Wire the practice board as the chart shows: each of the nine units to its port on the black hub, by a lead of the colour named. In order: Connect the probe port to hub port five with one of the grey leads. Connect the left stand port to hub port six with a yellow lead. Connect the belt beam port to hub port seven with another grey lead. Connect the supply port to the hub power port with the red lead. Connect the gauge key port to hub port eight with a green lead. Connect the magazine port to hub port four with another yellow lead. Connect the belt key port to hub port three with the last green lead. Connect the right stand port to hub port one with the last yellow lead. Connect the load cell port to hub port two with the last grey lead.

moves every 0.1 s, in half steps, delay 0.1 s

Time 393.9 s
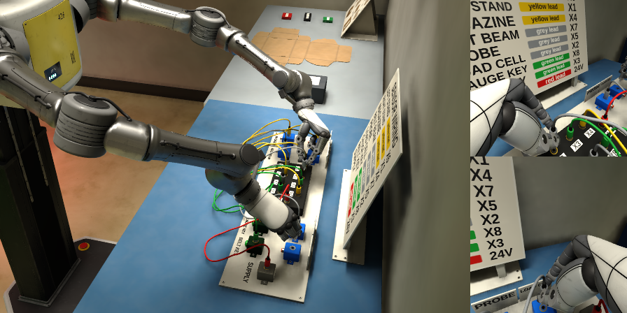C535 R537704468545585527557496418002t516537635i517562637m507549568r489546561e428618450 L554704542470584455418501558002t516463635i517438636m507451569r489454561e480635629

Rt502509498m500499503 Lm500501502
L494494502
R497498503
hold
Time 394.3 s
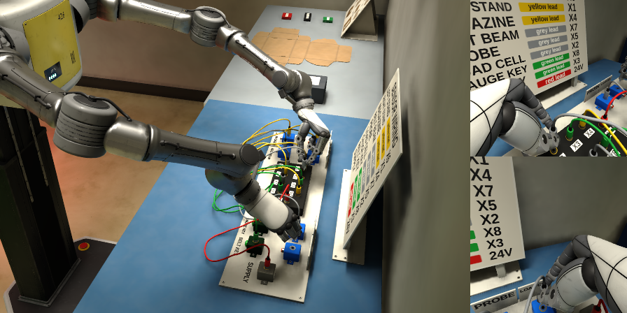C535 R537704468545585527557496418001t516537635i517562636m507547572r489546563e428618450 L554704542470584455418501558001t516462634i517438636m507453571r489455563e480635629

R497496503
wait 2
R496506501503500503500 L496504501505500503500
R498512501505500505500 L496512501510500506500
R498516499505500505500 L496516499512500507500i501508498m500500501r500500501
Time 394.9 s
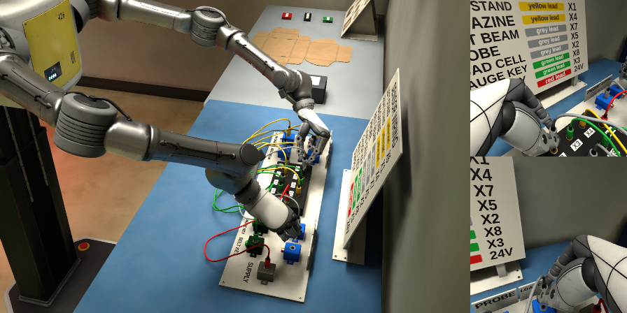C535 R536705468544586527557497418001t516537635i517562636m507547572r489546563e428618451 L554705543469585457418500558001t516462634i517438636m507453571r489455563e480635628

R498518499505500505500 L496518499512500505500
R496516501 L494516500507500502500t502493498
R497512503 L494512502i501507498
R497508505500500500500e510510514 L495508505502500499500
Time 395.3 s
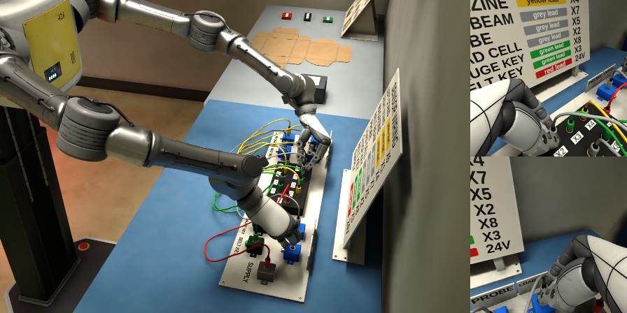C535 R536709467541586531557502418001t516537635i517562636m507547572r489546563e429621452 L554709542465586463419492557001t516462634i517438636m507453572r489455564e479636621

R497508503 L495508504t502493498
R496508501 L494508502t501493498i502508497
R496508501 L494506502
L492504502i501509497
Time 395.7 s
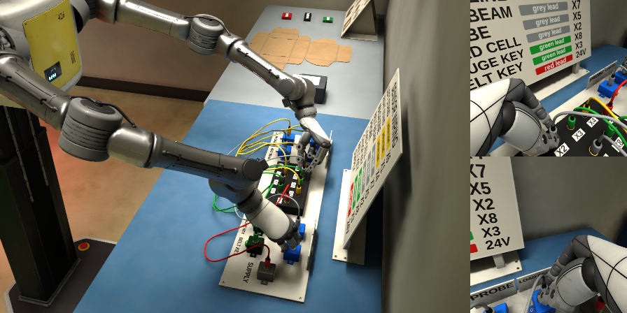C535 R536711468541586531557502418001t516537635i517562636m507547572r489546563e429622453 L554712542465586463419492558001t516462634i517438636m507453572r489455564e479638618

Rt503511497r500500501 Lt501492498i501510497m500500499
Rt503512497i502490497m500500499r500499500 Lt501490498i501511497m500499498r500500499
Rt503513496i502488496m500501498r500500499 Lt501489497i502512496m500499497r500499498
Rt503514496i502487496m500501497r500501498 Lt501487497i502512496r500499497
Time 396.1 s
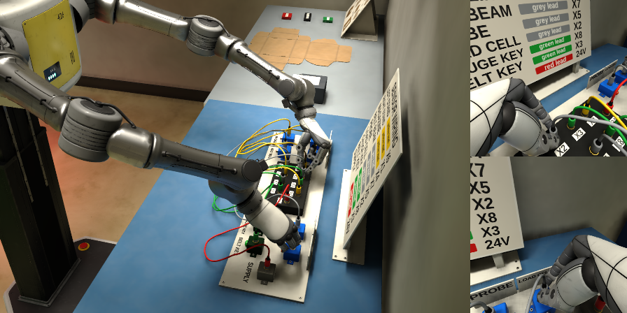C535 R536711468541586531557502418001t516538635i517562636m507547572r489545564e429622453 L554712542465586463419492557001t516463635i517439636m507452571r489455564e478638617

R497502503t504517494i503483494 Lt502483495i503516494
R495502505494500500500t505526490i505474489m500500499 L492500502499500498500t503475490i505524489r500500499
R496504509489500499500t505531487i506469485r500500499 L490502503499500496500t503470487i505529486
R498506509492500500500t505530487i506468485m500500499 L491506505499500496500t504470487m500500499
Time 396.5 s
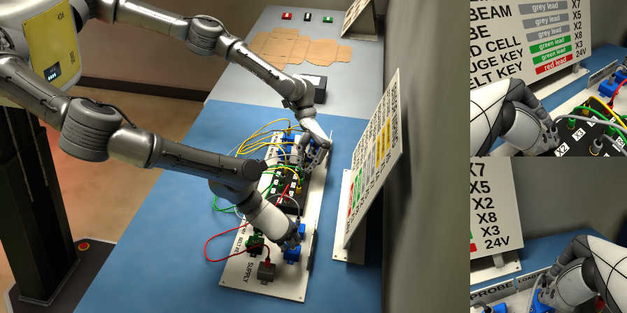C535 R536712468541586529557501418000t517539635i517562637m507548569r489546562e430622453 L554712542466587463419492558001t516462635i517439636m507452569r489454561e478638618

R497512505t505530487 L493512504t504470488i506529486
R497516503t505530487i506469485 L493516504t503471488r500500499
R496520501 L492518502t503471488
R498520501t505530487m500500499r500501499 L494520502t504471487
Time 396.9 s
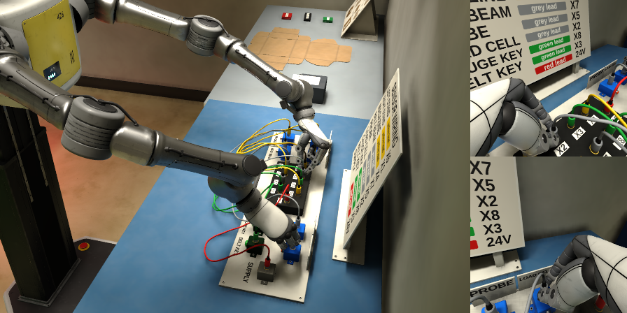C535 R536712468542587526557498418000t517539635i517562636m507549568r489546561e431623454 L554713543468587463418494558000t517462635i517440636m507452568r489454561e478639619

R499520502t505529487 L494520502t504471487
R499520502t505529487 L494518502t504471488
Rt505529487 Lt504471488
R497510503t505530487 L492510502t504470488
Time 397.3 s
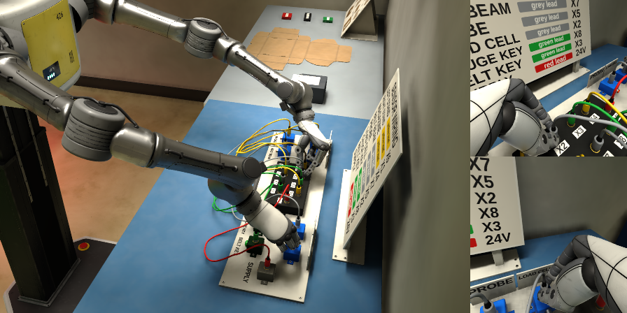C535 R536714468542587526557498418000t517539635i518561636m507549568r489547560e431624455 L554714542468587462418494558000t516462634i517440636m507452568r489454560e478640617

R499506504t505530488 L492506502t504470488
R499504504t505529488 Lt504470488
Rt505530487 Lt504470488
L492506502t504470487
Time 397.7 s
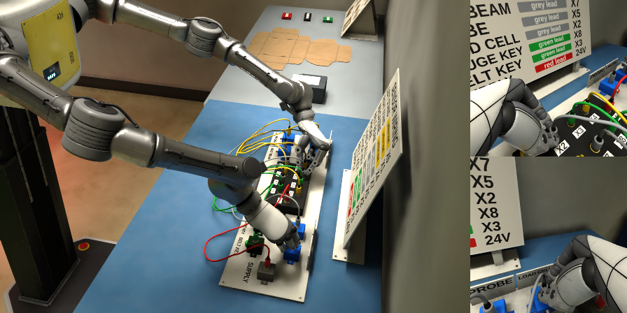C535 R536714468541587526557498418000t517539635i517561636m507549568r489547560e431624455 L554714542468587463418494557000t516462634i517440636m507452568r489454560e478640618

Lt504470487
Rt504523492i504476490 Lt503471487
R497502503t501508498i501492498 L494500502t502479492i504520491m500500502r500501502
R496498501t500499500i500501500 L496496501t500494497i501504497m500503505r500501506
L496496501t499505500i498492500m499501510r500503510
R496496501t500499500 L494492500t499507500i496490500m499499508r500502509
